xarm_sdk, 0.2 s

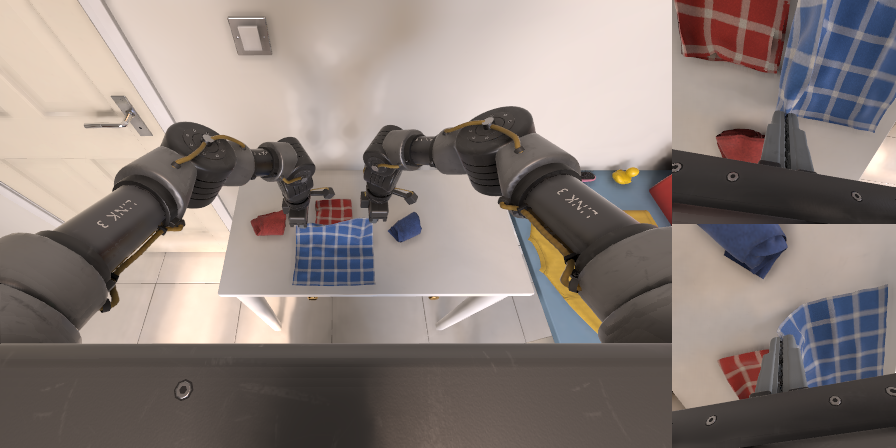R 568 -111 876, 0 0 -100, -100 1 0, 2. L 566 100 851, 0 0 -100, -100 1 0, 2. Base. Head 0 60. Camera 117 0 1623, 50 0 -87, 0 -100 0
right.set_servo_cartesian([568.2, -111.2, 876.5, -179.9, 0.1, -90.4])
right.set_gripper_position(13)
left.set_servo_cartesian([565.8, 100.4, 851.0, -179.8, -0.1, -90.8])
left.set_gripper_position(15)
base.move(0.0, 0.0, 0.0)
head.move(0.0, 59.9)

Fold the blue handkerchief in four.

right.set_servo_cartesian([561.1, -111.2, 876.2, -178.4, 0.1, -90.4])
right.set_gripper_position(0)
left.set_servo_cartesian([559.7, 101.4, 850.8, -178.4, 0.0, -90.3])
left.set_gripper_position(0)
base.move(-0.3, 0.0, 0.0)
